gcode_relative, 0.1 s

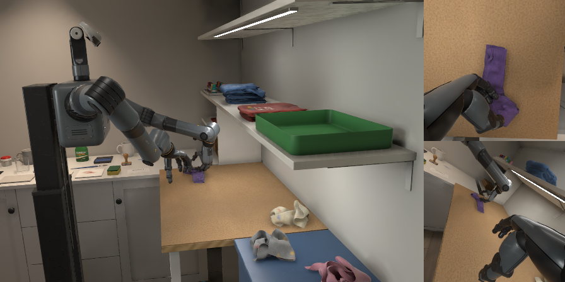R 401 -116 990, 9 14 -99, 58 80 17, 80, tips 17 -2 124, 28 95 124, 6 95 125, -17 95 121. L 528 360 893, -52 67 -53, -32 42 85, 35, tips 17 -21 123, 26 -72 125, 6 -72 125, -15 -72 121. Base. Camera 336 -1633 1463, 14 97 -22, 99 -15 -4

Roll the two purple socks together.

T1 G91 G1 X0.0 Y0.0 Z0.0 A0.0 B0.0 C0.0 S79.9
T2 G91 G1 X3.0 Y-3.9 Z4.9 A-0.5 B-0.4 C0.0 S58.0
T2 M100 (thumb) 0.0 2.7 0.0
T2 M100 (index) 0.1 -3.1 0.0
T2 M100 (middle) 0.0 -3.2 0.1
T2 M100 (ring) -0.1 -3.2 0.0
